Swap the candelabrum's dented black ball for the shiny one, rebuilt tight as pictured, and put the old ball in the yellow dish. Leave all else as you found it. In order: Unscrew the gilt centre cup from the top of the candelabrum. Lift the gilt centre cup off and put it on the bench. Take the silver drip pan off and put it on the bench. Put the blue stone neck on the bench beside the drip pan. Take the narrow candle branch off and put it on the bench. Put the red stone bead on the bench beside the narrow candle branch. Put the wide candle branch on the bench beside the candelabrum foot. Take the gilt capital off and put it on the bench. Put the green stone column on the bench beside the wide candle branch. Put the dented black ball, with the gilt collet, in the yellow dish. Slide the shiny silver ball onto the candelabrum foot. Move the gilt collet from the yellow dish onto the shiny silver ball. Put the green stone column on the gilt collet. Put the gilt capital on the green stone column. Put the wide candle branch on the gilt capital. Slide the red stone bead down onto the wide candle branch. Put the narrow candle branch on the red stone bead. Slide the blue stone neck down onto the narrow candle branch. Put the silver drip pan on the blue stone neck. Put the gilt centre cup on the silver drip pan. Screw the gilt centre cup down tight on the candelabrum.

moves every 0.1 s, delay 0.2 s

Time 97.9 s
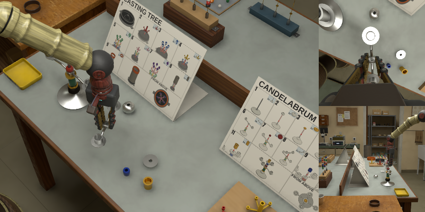C551 R456812483499600500596501473021e372684476

R498537501
R497527501
R498516502
R498511501500499499500
hold
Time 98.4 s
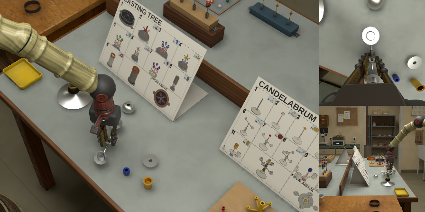C551 R456833483499600500596501473021e379695476

R498500500
hold
hold
R498500501500500500514
hold
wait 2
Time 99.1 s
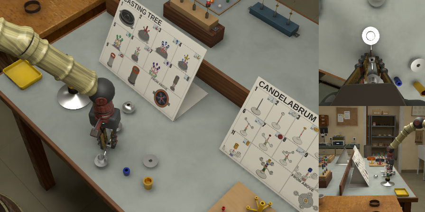C551 R456835483500600500597500474021e379695476

hold
hold
hold
hold
hold
R498500500
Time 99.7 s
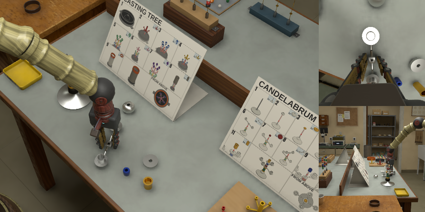C551 R456835483500600500597500474035e379695476

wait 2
R498494500
R498486500500501500500
R499471500500502500500
R499458500500503500500
R499449500500506500500
R499445501500508500500
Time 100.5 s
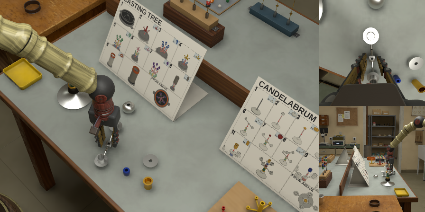C551 R456828483500600500596500472035e375690476

R499443502500510500500
R497443505500510500500
R493445509500511501500
R490446515500511501510
R485450523500512501500
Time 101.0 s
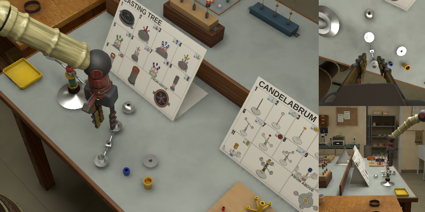C551 R455801484501600500591499458035e364675476

R481455529500513501500
R476464536500513501500
R473472540500512501500
R471481544500511501500
R470487546501511501500
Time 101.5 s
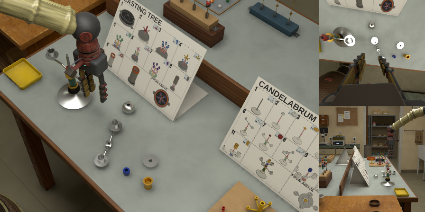C551 R447779498501600500579499439045e351665482

R468493547501510501500
R469496547500510500500
R469498546500509501500
R471499544501509501500
R475499537501507501500
